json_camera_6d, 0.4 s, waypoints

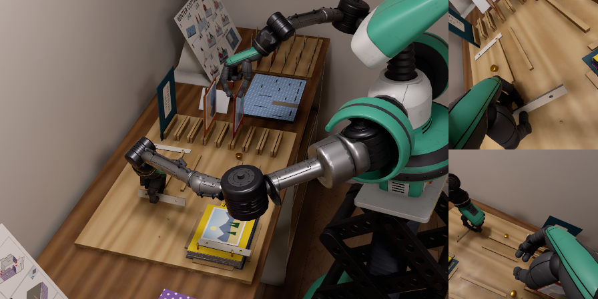R 30 -161 1632, -10 95 30, -96 -17 21, 15, tips 15 32 124, 24 61 125, 7 62 126, -10 40 66, -21 39 60. L -189 144 1618, -7 91 42, -19 40 -90, 0, tips 18 -38 106, 20 -52 107, 6 -46 63, -10 -43 56, -22 -42 51. Base. Camera 1923, 0 -80 -60
{"right": {"position": [0.030, -0.161, 1.632], "rotation": [-0.254, 0.271, -0.928, -0.962, -0.169, 0.214], "gripper": 0.015, "thumb": [0.015, 0.032, 0.124], "index": [0.024, 0.061, 0.125], "middle": [0.007, 0.062, 0.126], "ring": [-0.010, 0.040, 0.066], "little": [-0.021, 0.039, 0.060]}, "left": {"position": [-0.189, 0.144, 1.618], "rotation": [0.979, 0.145, -0.142, -0.189, 0.400, -0.897], "gripper": 0.000, "thumb": [0.018, -0.038, 0.106], "index": [0.020, -0.052, 0.107], "middle": [0.006, -0.046, 0.063], "ring": [-0.010, -0.043, 0.056], "little": [-0.022, -0.042, 0.051]}, "base": [0.000, 0.000, 0.000]}

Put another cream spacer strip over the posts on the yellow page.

{"right": {"position": [0.030, -0.161, 1.632], "rotation": [-0.254, 0.270, -0.929, -0.962, -0.169, 0.214], "gripper": 0.015, "thumb": [0.015, 0.032, 0.124], "index": [0.024, 0.061, 0.125], "middle": [0.007, 0.062, 0.125], "ring": [-0.010, 0.040, 0.066], "little": [-0.021, 0.039, 0.060]}, "left": {"position": [-0.194, 0.160, 1.638], "rotation": [0.979, 0.151, -0.139, -0.189, 0.399, -0.897], "gripper": 0.000, "thumb": [0.018, -0.040, 0.106], "index": [0.020, -0.050, 0.106], "middle": [0.006, -0.045, 0.063], "ring": [-0.010, -0.043, 0.056], "little": [-0.022, -0.041, 0.052]}, "base": [0.000, 0.000, 0.000]}
